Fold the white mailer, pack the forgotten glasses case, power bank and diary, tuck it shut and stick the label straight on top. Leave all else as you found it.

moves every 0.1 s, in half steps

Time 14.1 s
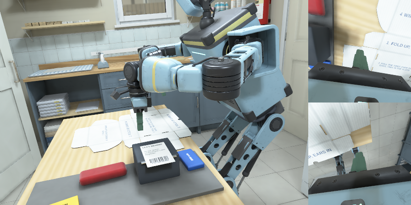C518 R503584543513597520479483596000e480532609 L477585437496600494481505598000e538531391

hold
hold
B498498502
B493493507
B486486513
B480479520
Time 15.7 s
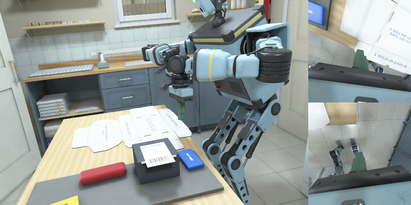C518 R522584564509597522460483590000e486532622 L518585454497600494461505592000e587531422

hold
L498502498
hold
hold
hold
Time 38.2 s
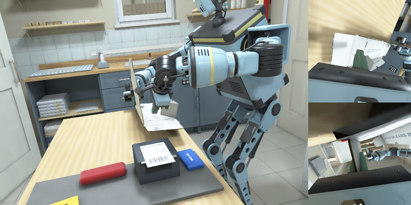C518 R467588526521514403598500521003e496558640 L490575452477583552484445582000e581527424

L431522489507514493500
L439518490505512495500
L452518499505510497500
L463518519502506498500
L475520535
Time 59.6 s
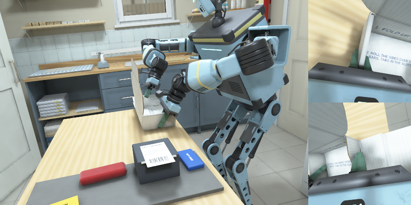C518 R476588530453583470474519595000e485522619 L494601476448586499476486596009e574524428

R497506449523502511500
R486504452513500506500
R478502457506500503500
R474502466
R475500476
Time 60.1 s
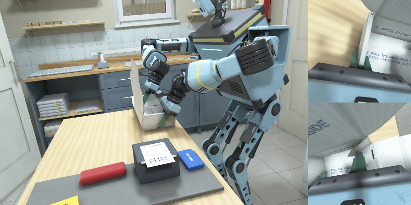C518 R472589518448583480474507596000e486521602 L494601476448586499475486596009e574524428

R483500490
R498498500
R516482514
R528464528498500500500
R531454537496500499500e497468540
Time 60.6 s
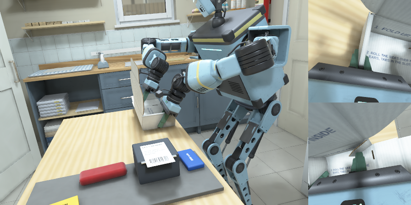C518 R473585519448583479474507596000e486519604 L494601476448586500475486596009e574524427

R527450536492500499500e497466548
R518442533486500496500
R508442529483500494500
R503466521488500496500
R501486508494500499500
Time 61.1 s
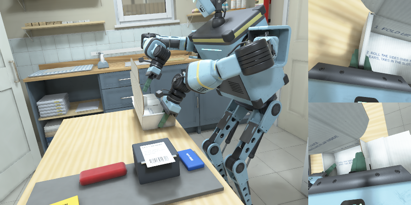C518 R477572528450581470474519595000e486513618 L494601476448586499476486596009e574525427

hold
hold
hold
hold
R539502526506498489500
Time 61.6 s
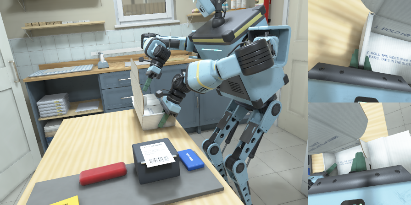C518 R477572528450581470474520595000e486513619 L494601476448586499476486596009e574525427

R578500551509496479500
R594498565509494477500e505488539
R594502565509494475500e507488539 Le500496500
R585508558507496477500
R570520550507498481500
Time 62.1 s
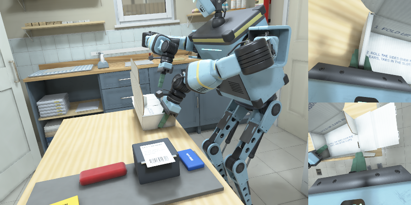C518 R500572543469592474474518595000e487511628 L494601476449586499476486596009e574524428

R538542535506498489500
R505562519503498494500
R479556507
R464536501501500496500
R452516494501500494500e502502512
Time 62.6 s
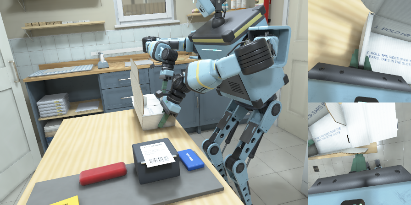C518 R501584548476594476474518595000e487519633 L494601476448586499475486596009e574524428

R448504485503498492500
R449498473503498492500
R457500462501498492500
R468504451501498492500
R484504443503498490500
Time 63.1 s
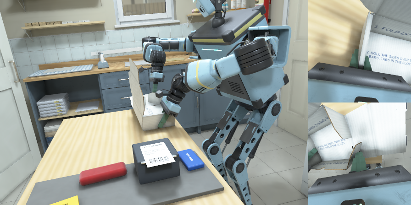C518 R489585540484596477474518595000e486519628 L494601476449586498474486596009e574524428

R502506442503498490500
R516508444501500490500
R531508452501500494500
R542506461501500496500
R540504475
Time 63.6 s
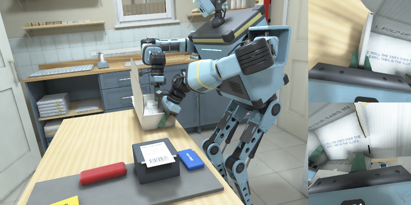C518 R494587526491598480474517595000e485521613 L494601476448586500476486596009e574524427

R532504490e503492480
R518504498e501494492
R504498501
R485486508
R466466514
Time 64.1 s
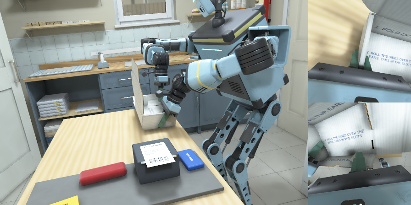C518 R497586525491598480474518595000e486520611 L494600476448586500476486596009e574524428

R463458519500500502500
R467454520499500504500
R477448523499500506500
R480446530497502508500
R465466546485506518500
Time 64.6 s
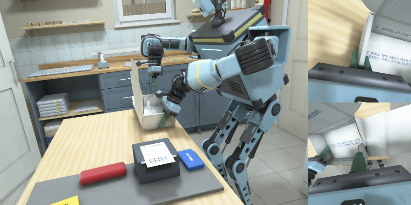C518 R489573531487597478474518595000e486513620 L494601476448586499476486596009e574524428

R449488560472510528500
R446500567468510530500e521520616
R448506570468508526500e530528617
R456514569468506516500e542538621
R466524572469504508500 L500498500
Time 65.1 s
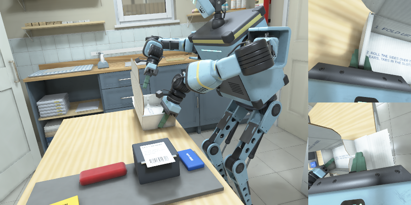C518 R476573549464582455475538589000e493520651 L494601476448586499476486596009e574524427

R472534575470502500500
R478546576471500494500
R478542576469498492500
R480540572471498492500
R486524544480500495500
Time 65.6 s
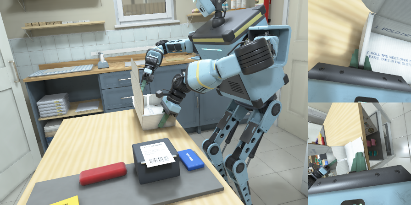C518 R470584569467568434478562575000e512528677 L494601476448586499476486596009e574524428

R494508513
hold
hold
R500528500
R498556498
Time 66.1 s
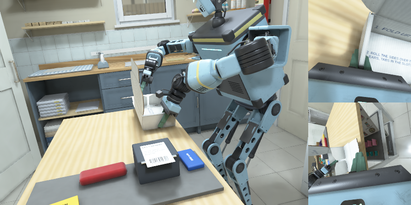C518 R469587571467566432478565573000e514530678 L494601476448586499476486596009e574524428

R499566494
R501554490e483518479
R505532480
R506506473
R507480477
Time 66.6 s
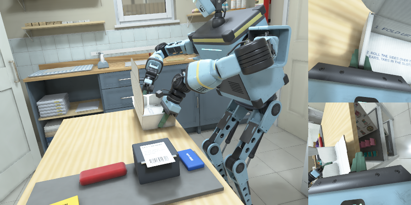C518 R470598567467566432478565573000e509534673 L494601476448586499476486596009e574524428

R508460485
R506452485504500501500 L500500500496500499500
R508454483508500499500 L500500500492500499500
R507458477514500500500 L500500502492500499500
R508464473522500503500 L500500502492500497500
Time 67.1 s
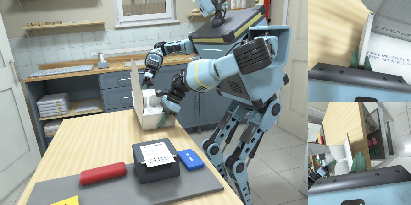C518 R471587562467570436478560577000e506530671 L494601476449586496475490596009e573524428

R509468467525500506500 L500500502490500497500
R509470463525500506500e454470435 L500500502490500499500
R510474459525500506500 L500500500490500499500
R512476455525500506500 L500500500490500497500
R515474448529500506500 L500500500
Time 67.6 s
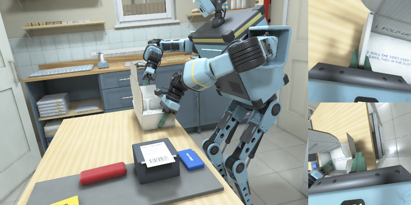C518 R474579552463581454476540589000e495523654 L494601477451587488475499597009e569523431

R516470442533502509500
R517472436533502509500
R517478436533500509500
R509488449533500509500
R503496464529500508521
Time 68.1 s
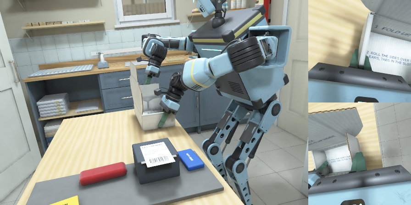C518 R477573536457588481474509596000e486513622 L494601476452587488475500597009e569523431

R502506474517500506500 L500500502498502502500
R503516480506500503538
R504528484e499504476
R504534484500500502522e499512480 Le502502498
R506538485e499520480
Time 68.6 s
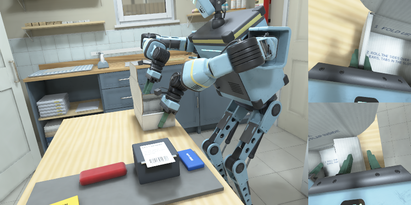C518 R478578531454588489475499597049e486514611 L494601476452587487475501597009e569523431

R506542487498500502511
R505548491
R503546490498498502508
R500546498
R499546504498500502495
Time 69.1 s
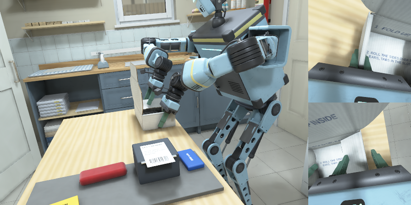C518 R479589528452587487474500597067e486520608 L494601476452587487475501597009e569523431

R499542510
R498538512500500500485
R496532512
R497526510502500500484
R497514508
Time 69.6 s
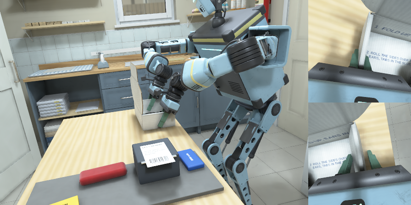C518 R479598531452587487474500597039e486525609 L494601477451587487476501597009e569523431

R497502508500500500481
R496498512
R494494513502502500473
R497494510
R497494506
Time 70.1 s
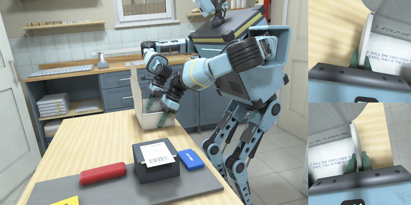C518 R479598532452587486474502597013e485525611 L494601477451586488476500597009e569523431

hold
hold
hold
R500508502500500500497
R502518502
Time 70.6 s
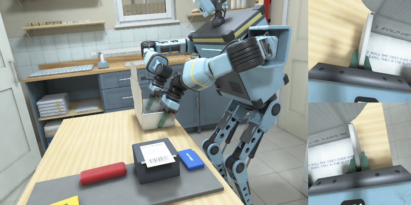C518 R479598532452587487474500597010e485525610 L494601477451586487475501597009e569523431

R502524502 L500500498502500500500
R501530504
R503532505502500498504
R503532505
R501530504
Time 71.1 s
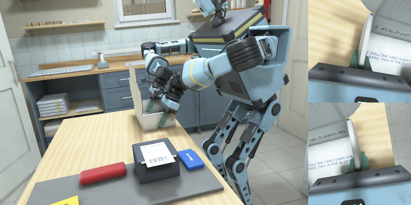C518 R479601532452587487474500597010e486527610 L495601477453587487475501597009e568523432

R499532504
hold
hold
hold
R499512504499500506521 L496496499501502504521
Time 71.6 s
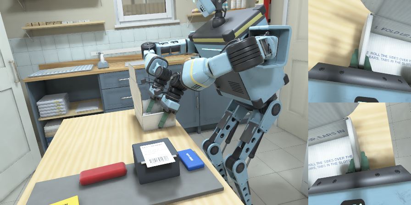C518 R479602532453588487474500597009e486527610 L495601477453587487475501597009e568523432

R501494504 L500490500
R519464507 L518460502
R537434511 L535432509e531458482
R547418512 L545416512e532450484
R546422514e501450506 L545420510e530452484
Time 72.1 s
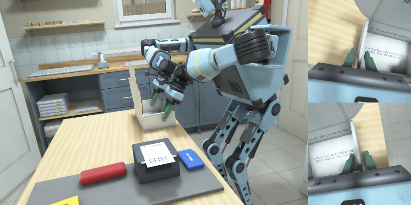C518 R486590534452586487474500597030e486521611 L501588478451586488475500597030e574515429

R543428514e504450503 L543430498e538460485
R534432519500504500500 L541438481
R501452538500512500500 L536462444
R463474562500522498500 L531486409
R437490580500528498500 L527498395498504498500e597514467
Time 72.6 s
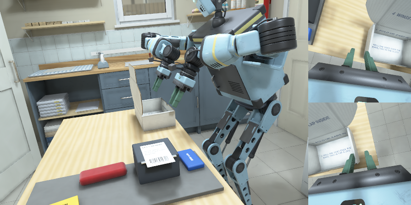C518 R489575543451586491483500599030e486512619 L511575467451586488475499597030e591511421

R429498589500530500500 L525500394496508497540e592512476
R432502596500530500500 L519500406495516495500e577510484
R438500599500532500500 L513502417495526491500
R443498603500532500500 L508502428494536487500
R449502606502530500500e529504585 L504502438490544485500e514504500
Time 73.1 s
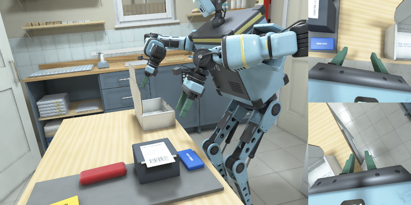C518 R471575570450587505512501599030e491514643 L516575443455589494495504600070e610513417

R457502609502530500500e535504584 L503502446488548484500e508498499
R463500610500532500500e540508580 L503502448488552484500
R468500615500534500500e544512579 L501500448488552482500
R477502608500530500500e545514571 L501504448488552482500
R487500567500518500500 L501502448488552482500
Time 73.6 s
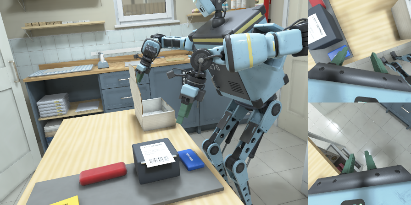C518 R462575600454587519540500592030e502516665 L516576429469595504542510590070e609513417

L503502446488554482500
L504502444488554482500
L502504444488552482500
L501502446488552482500
L503500446488552482500
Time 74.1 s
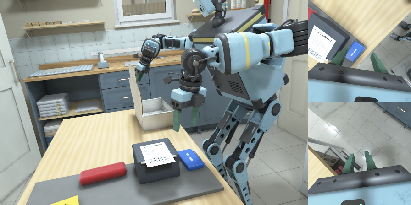C518 R461575603455587521542500591030e503517666 L517576414488599505581507558070e600512418

L504502444488552482500e462496511
L501502448488548484500e464496511
L500500468493530491500e477498507
Le490498503
L502500498498502500500
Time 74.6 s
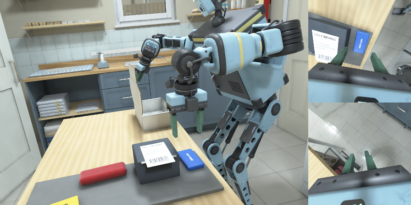C518 R461575603455587521542500591030e503517666 L518576403500600501596500529070e592512421

hold
R500498500
hold
hold
L504532501
L506560501
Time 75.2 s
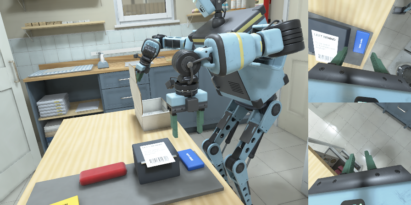C518 R462575603455587521542500591030e503517667 L518578403500600500596500528070e593513420

L506570501
L502566500500502500500
L500564500e492522501
L500558502e490514503
L500544502
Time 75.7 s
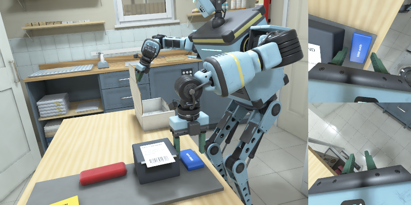C518 R462575603455587521542500591030e503517667 L519596404500600500596500527070e591519420

L500530500
L500516500
hold
hold
L500500500500500500479
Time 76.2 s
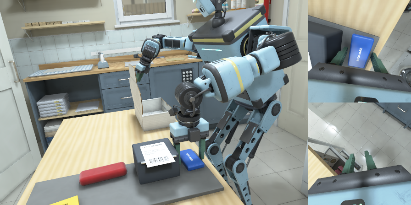C518 R462575603455587521542500591030e503517667 L519600404500600500596500527070e590521420

hold
hold
hold
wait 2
L500460500500500500490
L502418500
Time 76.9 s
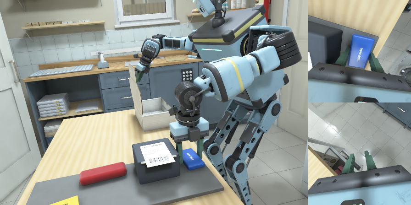C518 R461575603455587521542500591030e503517667 L519598404500600500596500527056e591520420

L500396500
L501406504500496500500e508464501
L496432518500480500500e506468503
L492462531502464500500e497478504
L488484545502454500500e493482505
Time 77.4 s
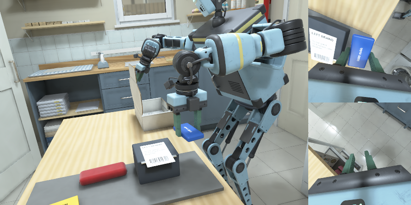C518 R462575603455587521542500591030e503516666 L518577407499600500591501541056e593511420

L487496553500446498500
L484496556500444500500
L486500557502442500500
L486500557502442500500
L486500557502442500500
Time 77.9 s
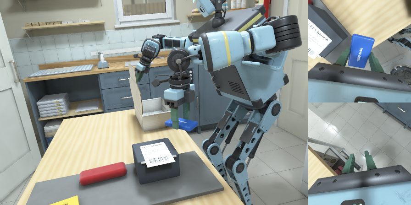C518 R462575603455587521542500591030e503517667 L514576422500600500559500581056e590509422

L486500555502442500500e481486509
L486500555502442500500e478484511
L484498556500442500500e476484513
L484498558500444500500
L483498562502450500500
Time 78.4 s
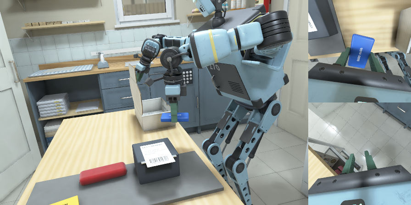C518 R462575603455587521542500591030e503517666 L510576437500600499509501600056e585505425

L482502570502456500500
L477500578502464500500e458486525
L474498585502472500500e454484530
L473498593500480500500e447488535
L472500599500488500500e444492539
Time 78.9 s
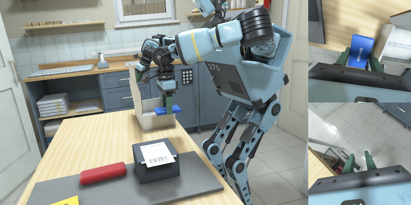C518 R462575603455587521542500591030e503517666 L504576459500600500478500598056e574502432

L468500605e439488548
L467500609502498500500e436494554
L467498611e437492560
L467500611
L467498609
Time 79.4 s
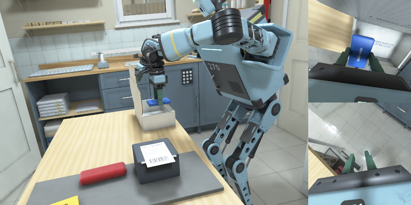C518 R462575603455587521542500591030e503516666 L495576488500600500475500597056e557500447

L469502609
L467498611500500500500e446502582
L468500603e452500584
L481498564e473500553
L493498521e492500517
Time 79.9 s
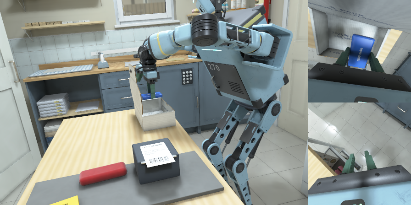C518 R461575603455587521542500591030e503517667 L487576515500600499475500597056e544501467

Le501504496
hold
L502500500
hold
hold
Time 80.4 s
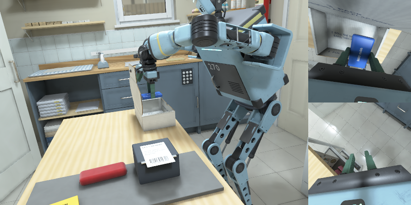C518 R462575603455587521542500591030e503517667 L487576515500600500475500597056e544502466

hold
hold
hold
L490530499
L480560497
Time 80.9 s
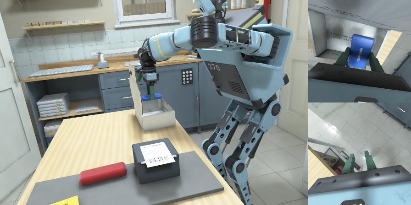C518 R462575603455587521542500591030e503517667 L486580514500600500475500597056e543503467

L484576498e484542512
L490574501e486536510
L498572500e488536511
L500568500
L498548500
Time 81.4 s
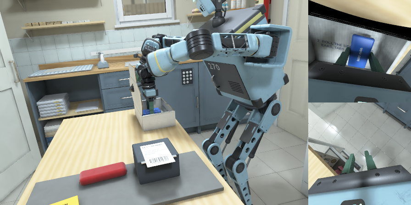C518 R462575603455587521542500591030e503516667 L484600514500600500476500597056e540514470

L502536500
L500512500
L500504500500500500510
hold
hold
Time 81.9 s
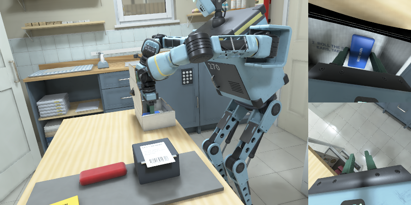C518 R462575603455587521542500591030e503516666 L484603514500600500476500597066e539517470

hold
hold
hold
R497500536500510500500 L500478500
R494500572500520500500 L502452500
R496500588500524500500 L502426502
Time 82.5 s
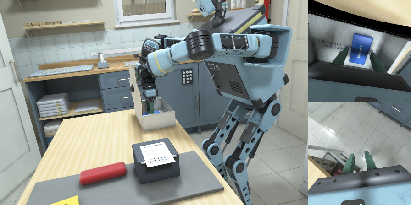C518 R461575613457587525550500586030e507518671 L484596514500600500475500597066e540515469

R499500583500522500500e524510528 L502410500e513446494
R501500551500514500500e528508528 L508410489e518446484
R502500518 L516420472e524454471
L534452440e538462447
L548478414
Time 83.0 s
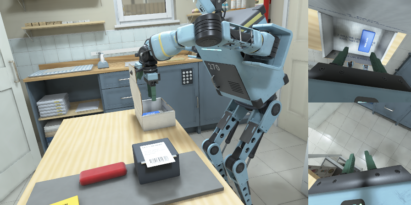C518 R461575622459587528558500582030e513520678 L489577505499600500475500597066e546502462

L558494399
L561496395500500500518e570488415
L559496393498498500500e575488421
L553496394498494500500e576494430
L539500388498488502500e571504439
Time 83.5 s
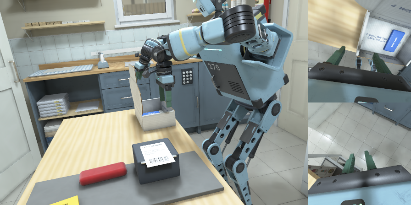C518 R461575622459587528558500582030e513520677 L505576477499600500472500596084e566499439

L526500382497484504500e570506447
L518500379495480505500e565506456
L517500379493476505500e562508462
L515498379495476505500e555512467
L515502379495476505500e552516471
